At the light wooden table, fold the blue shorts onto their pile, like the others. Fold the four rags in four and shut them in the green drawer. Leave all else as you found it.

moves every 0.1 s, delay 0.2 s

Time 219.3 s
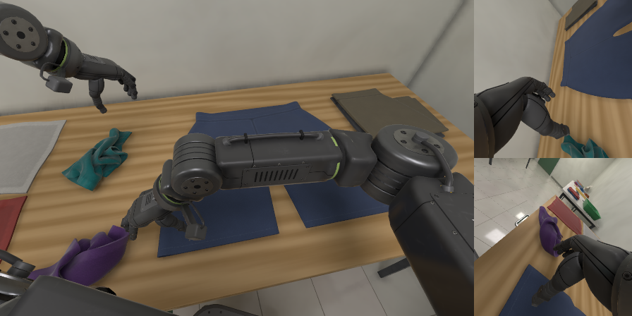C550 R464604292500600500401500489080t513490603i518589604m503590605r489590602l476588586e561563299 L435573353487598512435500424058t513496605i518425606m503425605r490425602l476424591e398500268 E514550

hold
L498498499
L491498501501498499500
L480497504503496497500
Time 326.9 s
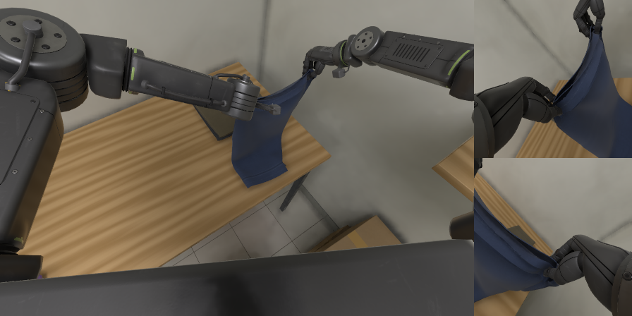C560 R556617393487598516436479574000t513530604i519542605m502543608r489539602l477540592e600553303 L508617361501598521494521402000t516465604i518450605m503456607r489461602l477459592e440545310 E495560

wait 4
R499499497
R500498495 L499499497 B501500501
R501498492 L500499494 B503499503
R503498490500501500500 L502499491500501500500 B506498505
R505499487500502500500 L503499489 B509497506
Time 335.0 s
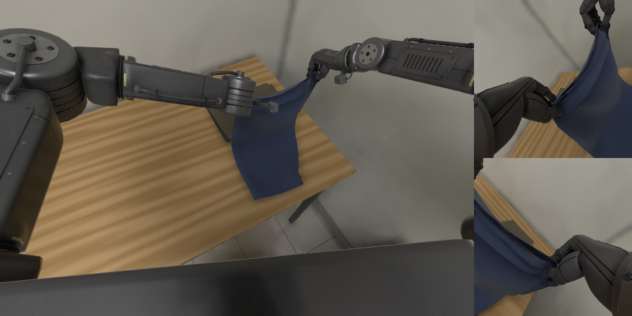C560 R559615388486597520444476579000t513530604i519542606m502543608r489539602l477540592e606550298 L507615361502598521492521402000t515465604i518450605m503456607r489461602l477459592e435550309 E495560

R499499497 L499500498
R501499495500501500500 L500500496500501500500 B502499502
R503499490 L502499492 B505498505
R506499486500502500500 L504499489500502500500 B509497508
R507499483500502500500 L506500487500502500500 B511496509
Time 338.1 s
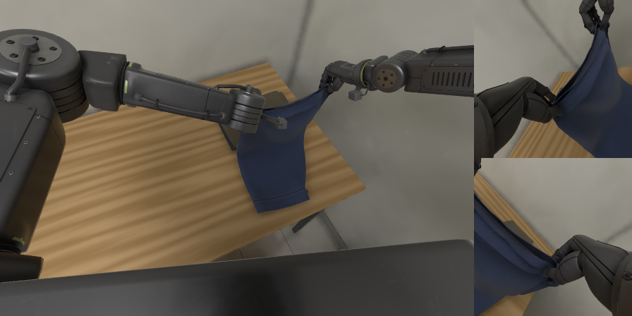C560 R565614375487597521449475583000t513530604i519542606m502543608r489539602l477540592e612539290 L512614351503598520486521403000t515465604i518450605m503456607r489461602l477459592e436551309 E495560

Re503515494 L499498499e498508499
Re504517494 Le498509499
R498498498e503517494 Le498509499
Re503518494 Le498510499
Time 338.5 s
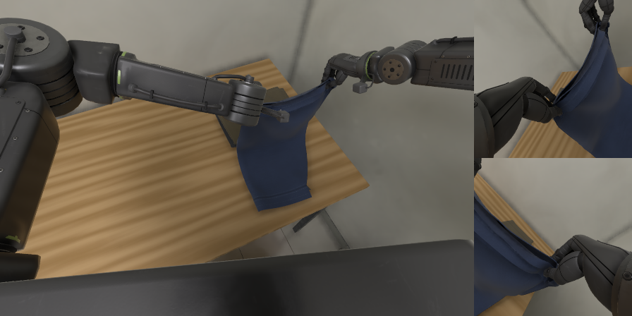C560 R565607375487597521449475583000t513530604i519542606m502543608r489539602l477540592e614537287 L512607351503598520486521403000t515465604i518450605m503456607r489461602l477459592e435546309 E495560

Re502520494 Le498511498
Re503521494 Le498511498
Re502521495 Le498511498
Re502520495 Le498512498
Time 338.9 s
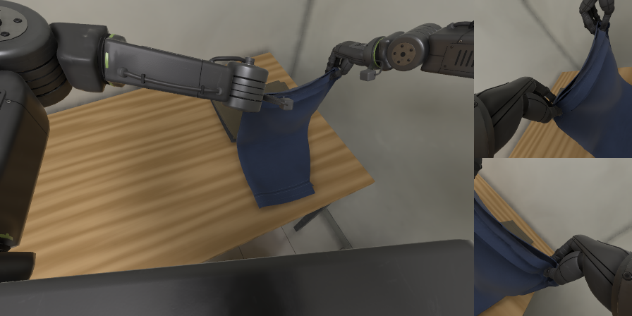C560 R565598375487597521449475583000t513530604i519542606m502543608r489539602l477540592e615535285 L512599351503598520486521403000t515465604i518450605m503456607r489461602l477459592e434541309 E495560

Re501520496 Le499512498
Re501520496 Le499512497
Re501521497 L499499499e499512497
R499499498e500519497 Le499512497
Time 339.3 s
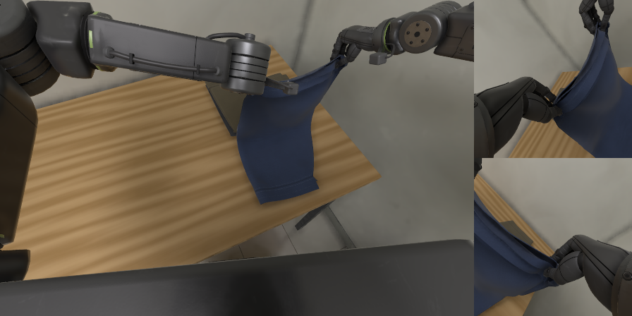C560 R565589375487597521449475583000t513530604i519542606m502543608r489539602l477540592e616533283 L512590351503598520486521403000t515465604i518450605m503456607r489461602l477459592e433536308 E495560

Re500516498 Le499511497
Re499513499 Le500509498
R499499499e499511500 Le500507499
Re499508501 L499500499
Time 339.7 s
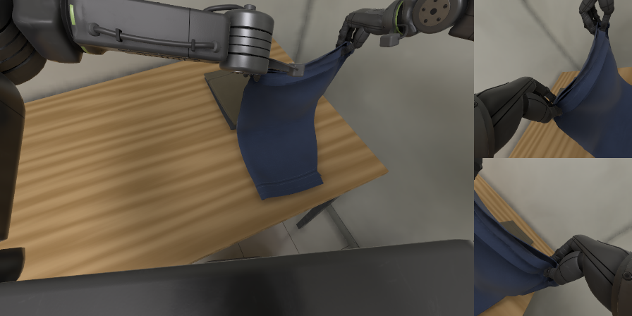C560 R565581375487597521449475583000t513530604i519542606m502543608r489539602l477540592e616530281 L512581351503598520486520403000t515465604i518450605m503456607r489461602l477459592e433531307 E495560

R499500499
hold
hold
hold
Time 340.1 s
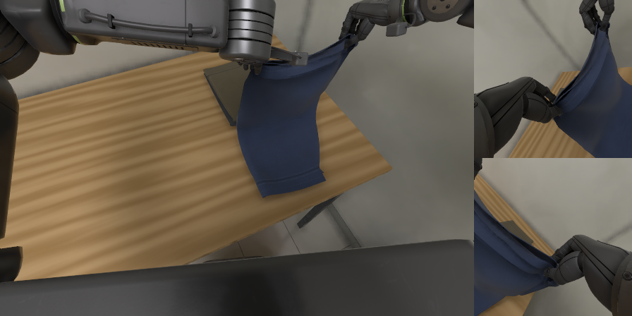C560 R565578375487597521449475583000t513530604i519542606m502543608r489539602l477540592e616529281 L512578351503598520486520403000t515465604i518450605m503456607r489461602l477459592e433530307 E495560

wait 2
R497502504e497505507 L497503504e501497499
R494506509e494509512 L494506509e501494498
R492511515e491512518 L491510515e499498499
R490514519e489512521 L490513519e498504500
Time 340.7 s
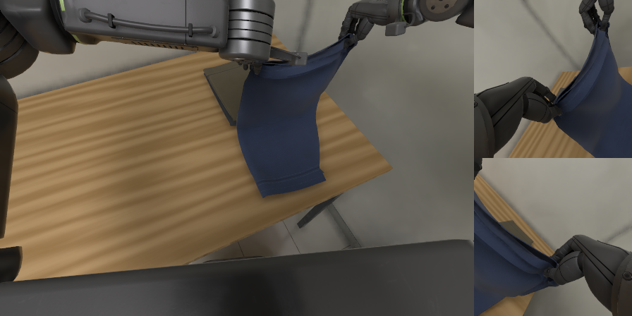C560 R565579376487597521449475583000t513530604i519542606m502543608r489539602l477540592e616530283 L512579353503598520486521403000t515465604i518450605m503456607r489461602l477459592e433528306 E495560

R489517521 L489517521
R489519521 L489519522
R489520521501501500500 L489521522500499500500
R489521520501503500500 L489521521499499500500
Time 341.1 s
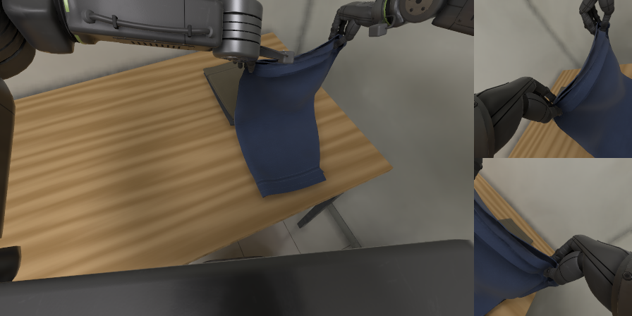C560 R561584384487597520449476583000t513530604i519542606m502543608r489539602l477540592e611533290 L508584360503598520486520403000t515465604i518450605m503456607r489461602l477459592e432531307 E495560

R490521519500504500500 L490522519499498500500e500522504
R491521517500504500500 L491521517499498500500
R492518514500504500500 L492519514499498500500
R494515510 L494515511499498500500
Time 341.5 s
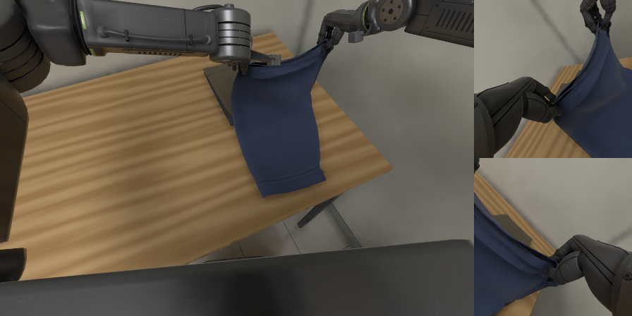C560 R558592391488597521452476584000t513530604i519542606m502543608r489539602l477540592e605536297 L505592368502598518488519403000t515465604i518450605m503456607r489461602l477459592e432537308 E495560

R496509505501502499500 L496510506
hold
R499500499 L498500499
hold
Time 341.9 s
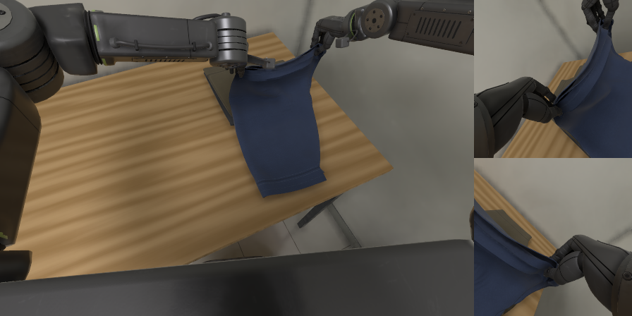C560 R557597394489597521454476586000t513530604i519542606m502543608r489539602l477540592e602537300 L504597371502598517489517402000t515465604i519450605m503456607r489461602l477459592e433540308 E495560

R499499498500500500500
hold
hold
R500499496 L500499497 B501499501
R502499493500501500500 L501499494500501500500 B504499503
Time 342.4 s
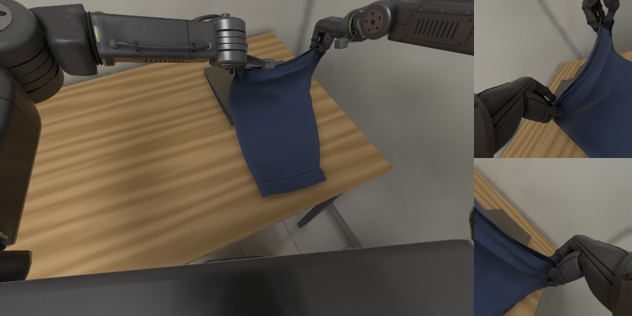C560 R557597394489597522455476586000t513530604i519542606m502543608r489539602l477540592e602537300 L504597371502598518489518402000t515465604i519450605m503456607r489461602l477459592e433540308 E495560

R504499489 L503499491 B507498505
R505499487500502500500 L504500490500502500500 B509497507
R506499484 L506500487 B510496508
R508499480500502500500 L507499484500502499500 B512496509
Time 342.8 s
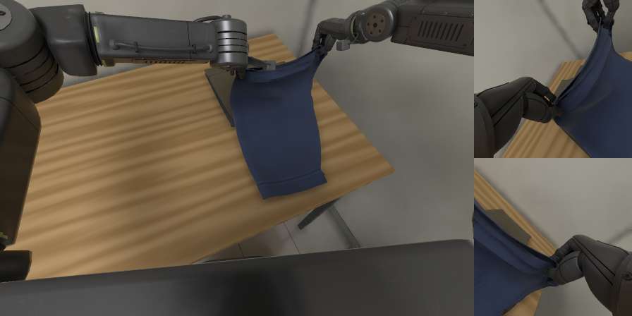C560 R559597392489597522456476586000t513530604i519542606m502543608r489539602l477540592e604536298 L505597369502598518488518402000t515465604i519450605m503456607r489461602l477459592e433540309 E495560

R509499477500502500500 L508499482500502499500 B513496510
R509499475500503500500 L507499482500503500500e501497500 B515495512
R509499475 L508500481500503500500e502496500 B515495512
R510499475499503500500 L508499480500503500500 B515495512
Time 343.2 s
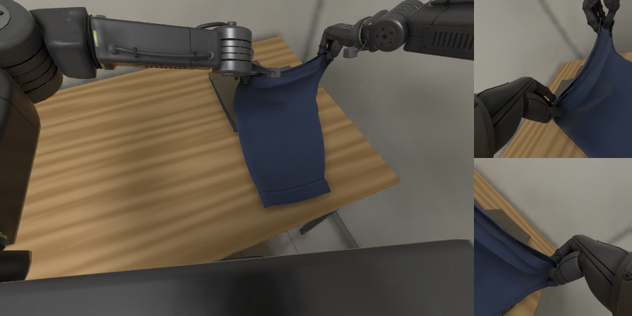C560 R562597385489597522458475587000t513530604i519542606m502543608r489539602l477540592e609533293 L508597363503598518486518403000t515465604i519450605m503456607r489461602l477459592e432540309 E495560

R510500475499503500500 L508499480499503500500 B515495511
R508499475 L507498480 B514495511
R507499477500502500500 L506499483500502500500 B513495510
R506499479500502500500 L506499484500502500500 B511496509
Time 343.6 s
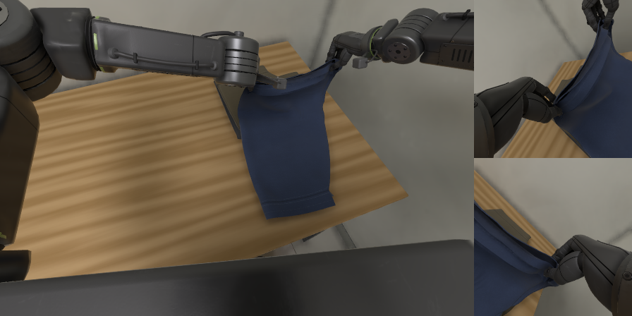C560 R566597376490597522461476589000t513530604i519542606m502543608r489539602l477540592e615534285 L511597357503599517482517403000t515465604i519450605m503456607r489461602l477459592e433539308 E495560

R505499481 L505499486500502500500 B510497508
R504499485500501500500 L503499488500502500500 B508498506
R502499489500501499500 L501499491 B506498505
R501499493 L500499494
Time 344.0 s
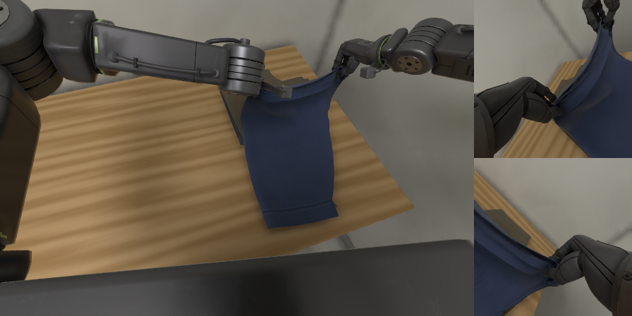C560 R568597370491597523463476590000t513530604i519542606m502543608r489539602l477540592e619537279 L513597352503598517480517404000t515465604i519450605m503456607r489461602l477459592e433539308 E495560

hold
hold
hold
hold
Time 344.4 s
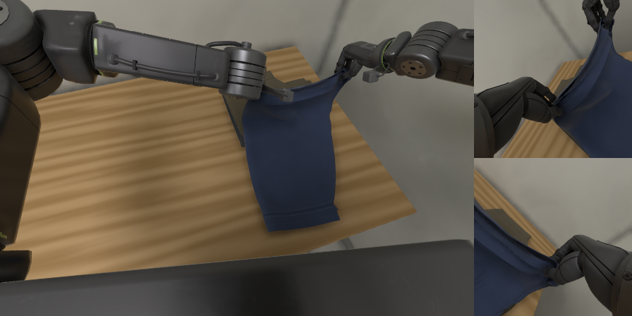C560 R568597369491597523464476590000t513530604i519542606m502543608r489539602l477540592e620537278 L513597351504598517479517404000t515465604i519450605m503456607r489461602l477459592e433539309 E495560

hold
R499499499
hold
hold
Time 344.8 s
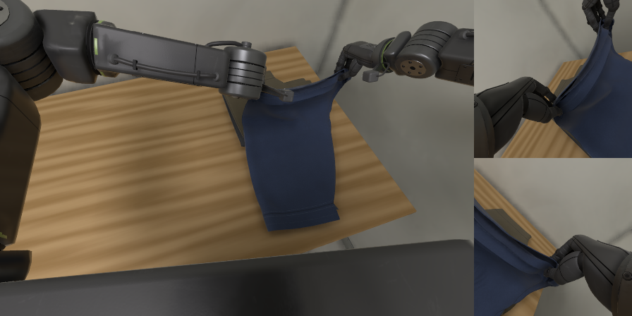C560 R568597369491597522464476590000t513530604i519542606m502543608r489539602l477540592e620537278 L513597351504599517479517404000t515465604i519450605m503456607r489461602l477459592e433539309 E495560

R498502502499500499500 L498502502
R496506507498500499500 L496506507499499500500
R494511512496500499500e489501519 L494511512498498500500
R493514516496499498500e486506524 L493514516497498501500
R492517518495499498500e484508526 L493517518496498501500
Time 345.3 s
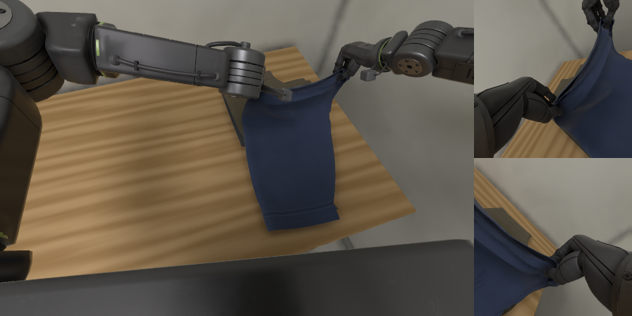C560 R568599371492598520464478591000t513530604i519542606m502543608r489539602l477540592e618537281 L512599353503599516480516403000t515465604i519450605m503456607r489461602l477459592e433541309 E495560

R491518520494499497500e481508528 L493519520496498501500
R491520522493500497500e478510530 L492521521496497500500
R491521523493499497500 L491522522496497500500
R491523523493499497500 L490522523496497500500
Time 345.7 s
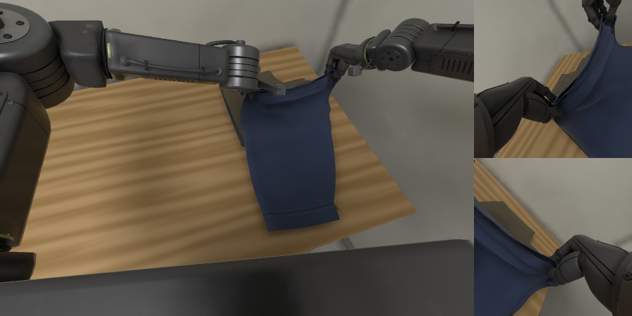C560 R565605378495599513462486592000t513530604i519542605m502543608r489539602l477540592e612539290 L510605360502599511483511402000t515465604i519450605m503456607r489461602l477459592e435544309 E495560

R491523523494499497500 L491523523496497501500
R491522522494499497500 L491523522496497501500
R491521521495499497500 L492523521
R492520519495499497500 L492521519497498500500
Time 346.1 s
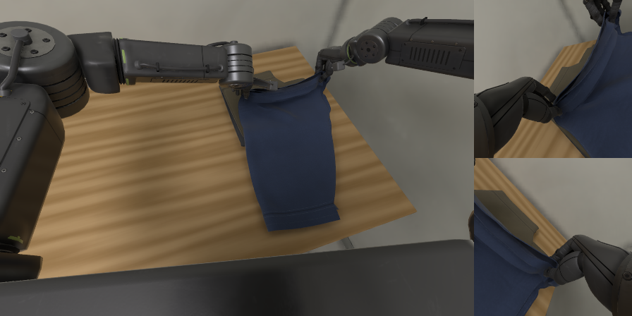C560 R563614386498600504461496592000t513530604i519542605m502543608r489539602l477540592e603544300 L508614368501600505486505401000t515465604i519450605m503456607r489461602l477459592e438550310 E495560

R492519518495500497500 L493519517497498500500e514513501
R494517515496500498500 L494516515497498500500e515510501
R494514512497500498500 L495513512
R496509507498500499500 L496509508499499500500
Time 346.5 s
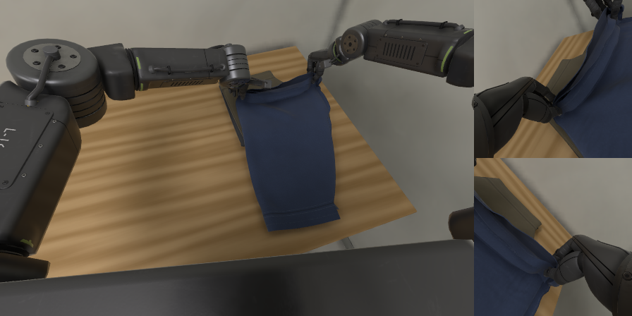C560 R560621393501600497460503592000t513530604i519542605m502543608r489539602l477540592e594550307 L505621375500600501488501401000t516465604i519450605m503456607r489461602l477459592e442554310 E495560

hold
hold
hold
hold
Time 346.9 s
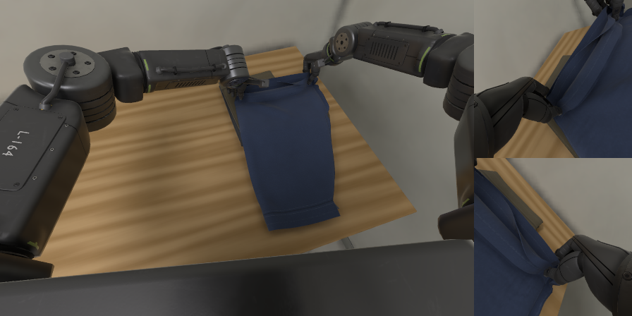C560 R560623395502600495460505591000t513530604i519542606m502543608r489539602l477540592e590552310 L505623377500600500489500401000t516465604i519450605m503456607r489461602l477459592e444556310 E495560

hold
R498503500 L498502500
R497506500 L497503500
R496508500 L496505500
R496509500 L496505501
R497508500
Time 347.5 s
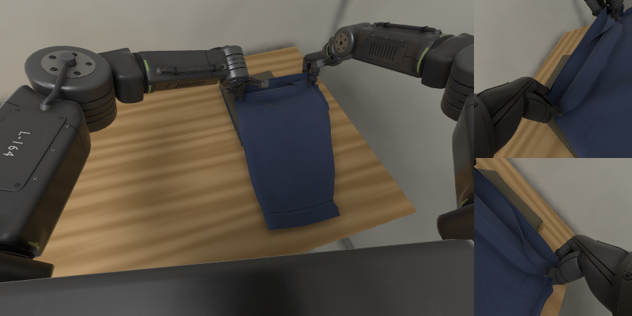C560 R559624396502600495460505592000t513531604i519543606m502543608r489539602l477540592e589553310 L504624378500600500489500401000t516465604i519449605m503457607r489461602l477459592e444557310 E495560

hold
R499506499 L498503500
hold
hold
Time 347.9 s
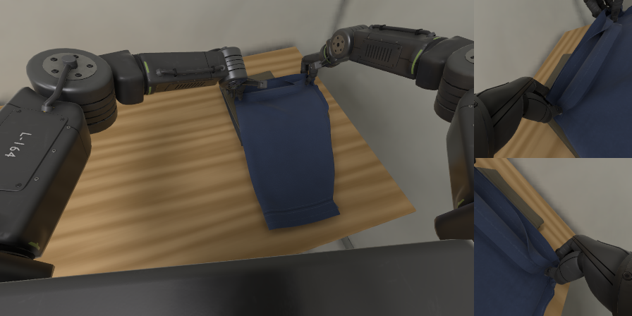C560 R559625397502600495460505592000t513532604i519544606m502543608r489539602l477540592e588554311 L504625379500600500489500401000t517464604i519449606m503457607r489461602l477459592e444557311 E495560

hold
Rt505536479i495474486m502485491r500501500l499501500 Lt502465478i498521491m501514492r500499500l499499500
Rt502517494i498493497m500502498r498515504l495514503 Lt498485494i499505499m500496499r499488503l496488502
Rt500480503i500526502m500531500r497536504l495533500 Lt495524503i500478502m499469501r498464504l495467500
Rt500461501i501540499m500544498r499545500l500542494 Lt496545500i500465499m500459500r499457501l499460496
Rt501455499i499539497m499541497r500535496l504531493 Lt496552498i500464496m501460497r500464497l503470494
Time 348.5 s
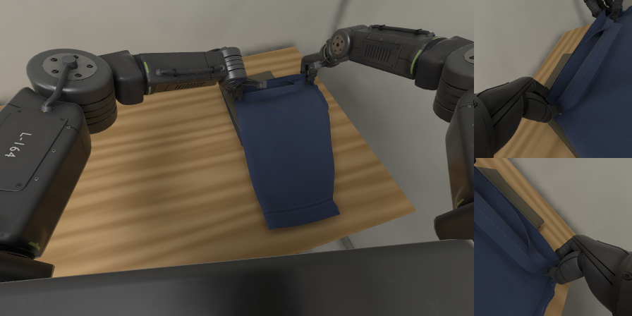C560 R559625397502600495460505592001t513533604i519547607m502546608r488547605l473548594e588554312 L504625379500600500489500401001t517463604i518446606m503454607r489454604l474452593e444557311 E495560

Rt502452492i498525495m502529495r503518496l504517493 L500501499t498546491i500480495m501478496r502481496l504484494
Rt503463488i498509497m502518494r503507497l503506497 Lt499528490i500494498r502491497l503492496
Rt502477489m502507498l501503498 Lt500504499l501495497
Rt500493496m500498501 Lt500492503
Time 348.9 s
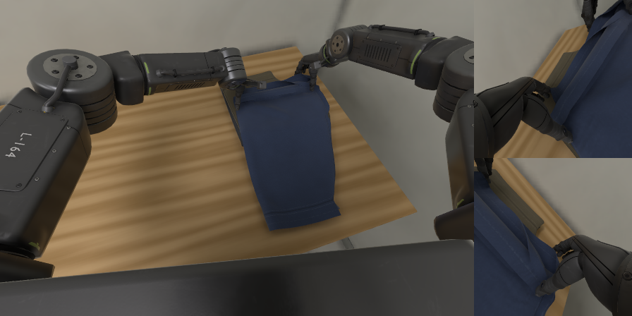C560 R559626396502600495460505591080t513488603i518588605m503591605r488588603l476585587e589555310 L503626378500600500489500401081t512516601i518411604m504411605r489413603l476416588e444557310 E495560

Rt499510505m499494503r500501500
R499499499t498515508i499502499m499495502 L499499500t500493503
Rt499513506m500497501
R499499499
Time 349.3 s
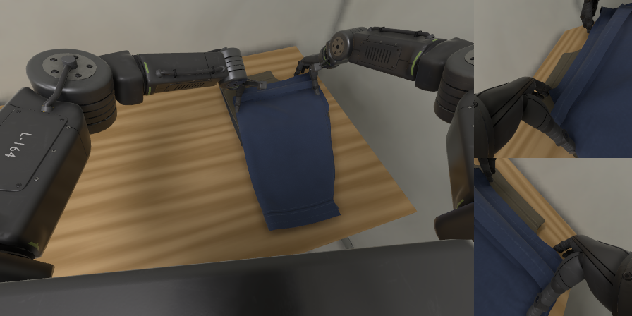C560 R559626396502600496460505591080t514479599i518588605m503592605r490590602l477586587e589555310 L503625378500600500489500401081t512513602i518410604m504410605r490410602l477413586e444557310 E495560

R499499499t500504501i499503499 L499498499
R499499500t500503501
L498498500
R499498500t500502501i499502499
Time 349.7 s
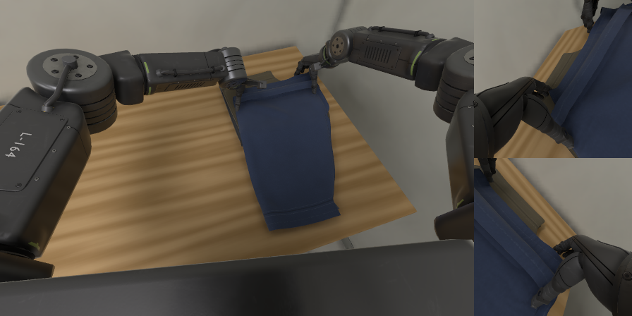C560 R558626396502600495460505591080t513489603i518588605m503590605r489590602l477586587e588555310 L503625378500600500489500401081t512510603i518410604m504410605r490410602l477413586e444557310 E495560

Ri500502499 L499499500
L499499500
hold
R499499499
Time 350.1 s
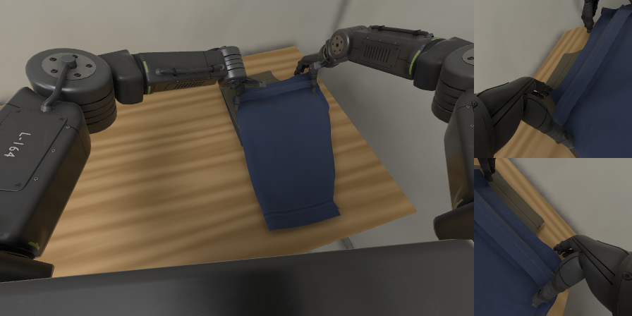C560 R558626396502600495460505591080t513490603i517589604m503590605r489590602l477587587e588555311 L503625379500600500489500401081t512510603i518410604m504410605r490410602l477413586e444557310 E495560

hold
hold
Ri501503499
hold
Rt499500500
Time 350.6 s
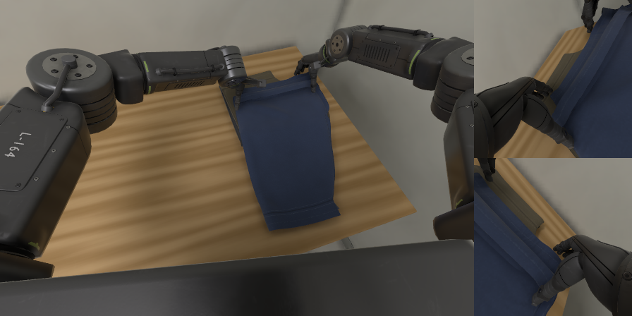C560 R558626397502600495460505591080t513490603i517589604m503590605r489590602l477587586e588555311 L503625379500600500489500401081t512510603i518410604m504410605r490410602l477413586e444557310 E495560

Ri500501500
Ri500499501
R500499498
hold
hold
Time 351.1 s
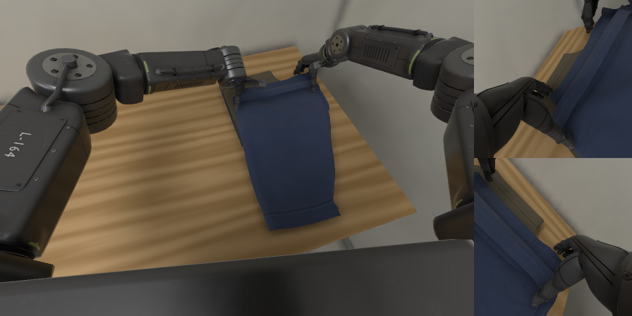C560 R558626397502600495460505591080t512490603i518590604m503590605r489590602l477587586e588555311 L503625379500600500489500401081t512510603i518410604m504410605r490410602l477413586e444557310 E495560

hold
R497490497 L502491499
R495482495 L505484499
R493477493502499501500 L509480499502500500500
R492480491505498502500e511486495 L511483498504499500500
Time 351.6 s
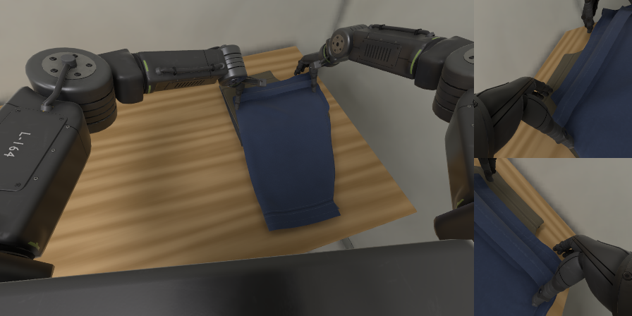C560 R558624396502600495460505591080t512490603i518588605m503590605r489590602l477587586e589553310 L504623379500600500489500401081t512510603i518410604m504410605r490410602l477413586e444556310 E495560

R491486491508496504500t501500500e514489491 L513488498508499499500
R491490490511495506500 L514492498511498499500
R490494490513494507500 L514494498513497499500
R489495489514494507500 L514495498513497499500
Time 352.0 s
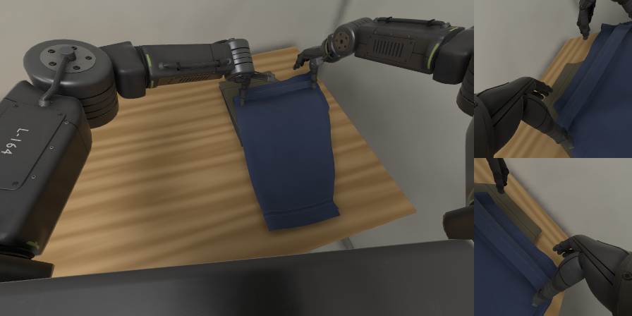C560 R555619394498600504457496590080t513490603i518588605m504590605r489590602l477587586e594549307 L508618379501600508491508401081t512510603i518410604m504410605r490410602l477413586e446554310 E495560

R490496489513494507500 L514497498513497499500
R490497490512495507500 L513498498512497499500
R491499491510496506500 L511499498511498499500
R492500492508496505500 L509500498509498499500
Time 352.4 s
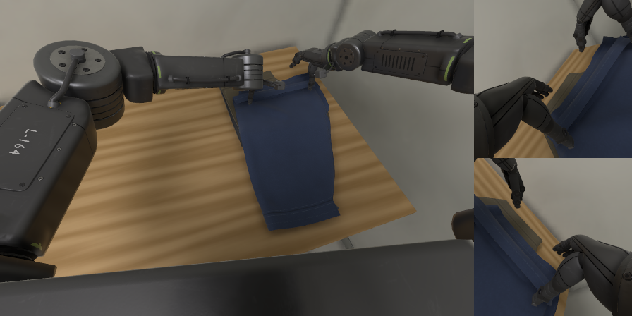C560 R552617392489598519452478585080t513490603i518588605m504590605r489590602l477587586e600549303 L513617379501597523495523403081t512510603i518410604m504410605r490410602l477413586e448555310 E495560

R494499494505497503500 L505500498
hold
L500499499501500500500
hold
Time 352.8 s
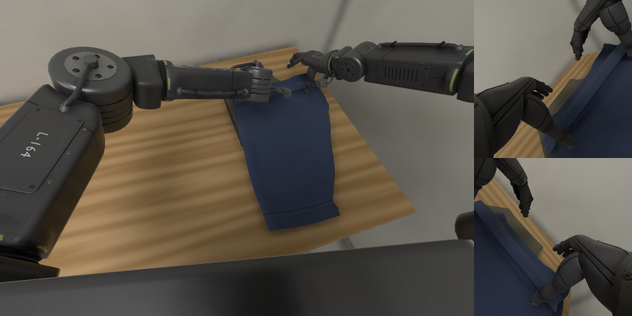C560 R550617390484595526450469581080t513490603i518588605m504590605r489590602l477587586e602550302 L516617379501595530497531405081t512510603i518410604m504410605r490410602l477413586e450557310 E495560

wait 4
R498499497
hold
hold
hold
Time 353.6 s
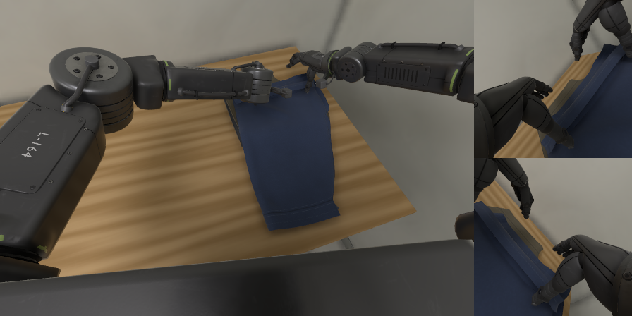C560 R550617390484595526449469581080t513490603i518588605m504590605r489590602l477587586e602550302 L516617379501595531496531405081t512510603i518410604m504410605r490410602l477413586e450557310 E495560

R497503499e498508500 L499503500
R496507500e497512502 L499507502e502513498
R494510502e494514504 L499510504e505517498
R494510504e492513505 L498511506e504518497
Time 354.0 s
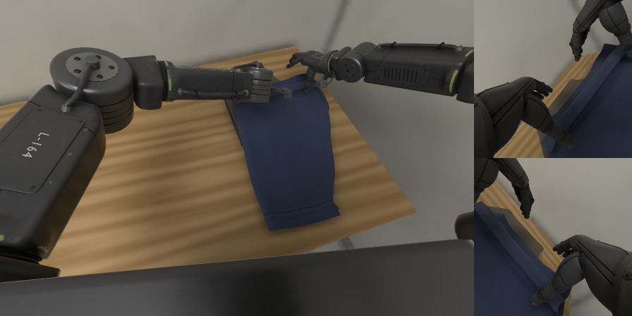C560 R549618390484595526450470581080t513490603i518588605m504590605r489590602l477587586e602551302 L516618380501595531496531405081t512510603i518410604m504410605r490410602l477413586e451558310 E495560

R493509507 L497509508e505515497
R493508508 L496507510e505514497
R493504512 L495504513e506514497
R493503515 L494502516e507515496
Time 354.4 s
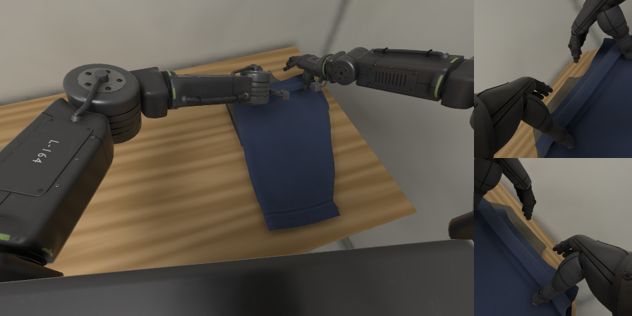C560 R548622393484595526449470581080t513490603i518588605m504590605r489590602l477587586e599556304 L516621383501595531496531405081t512510603i518410604m504410605r490410602l477413586e452564309 E495560

R493501518 L493501518e508515496
R492501520t499503501 L492501520e510514496
R491501521 L492501521e512512495
R492501522t499505502 L491501521
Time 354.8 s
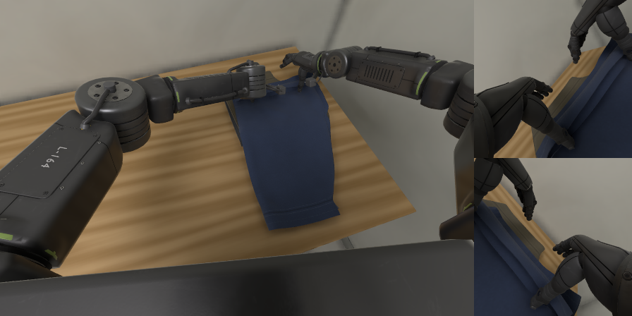C560 R545622400484595525449470581080t513486602i518588605m504590605r489590602l477587586e593561307 L514622389501595530496530405081t513512603i518410604m504410605r490410602l477413586e454568308 E495560

R491500522 L491500522t500497501
R491501523t498508503 L492501522t500496501
R491500522t498508503 L492500522
R492500521 L492500520t499494502
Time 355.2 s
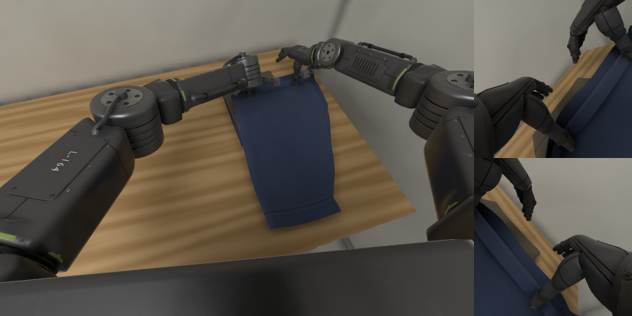C560 R543622408484595525449470581080t513487602i518588605m504590605r489590602l477587586e584566311 L511622397501595530496530405081t513514602i518410604m504410605r490410602l477413586e460570307 E495560

R493499520502501500500t499508503 L494500517t499493502
R493501517 L495500511t499492502e545498487
R495501510501500500500 L496500505t499491502e534498489
Lt499492502
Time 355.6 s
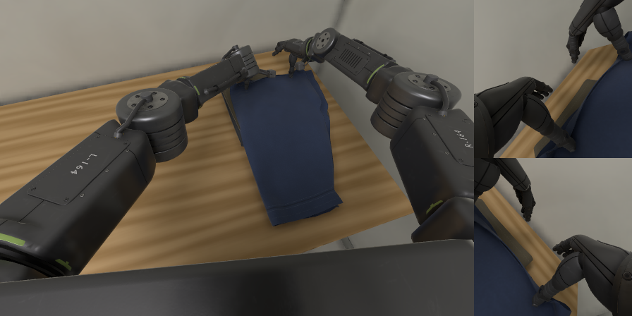C560 R541622415484595526450469581080t512491604i518588605m504590605r489590602l477587586e570570315 L510622404502595530496530405081t513513602i518410604m504410605r490410602l477413586e473569304 E495560

Lt499493502
Rt500503501
hold
Lt498494501
